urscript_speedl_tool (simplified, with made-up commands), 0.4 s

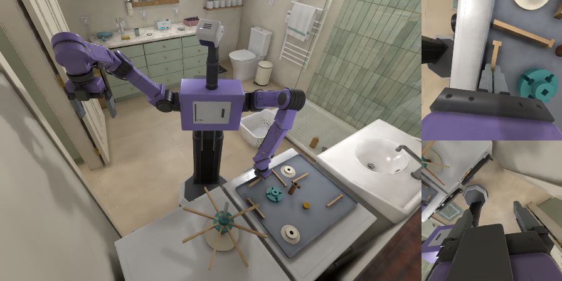R -370 441 566, 0 100 0, -100 0 -4, 94. L 344 991 710, 26 95 17, 57 0 -82, 7. Base. Camera 1022, 3 70 71, 100 -4 0

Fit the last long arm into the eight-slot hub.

right: speedl(in_tool([0.000, 0.000, 0.000, 0.00, 0.00, 0.00]), a=5)
right: rq_move(0)
left: speedl(in_tool([0.003, 0.035, -0.110, -0.09, 0.03, 0.28]), a=5)
left: rq_move(255)
set_base([0.000, 0.000, 0.000])
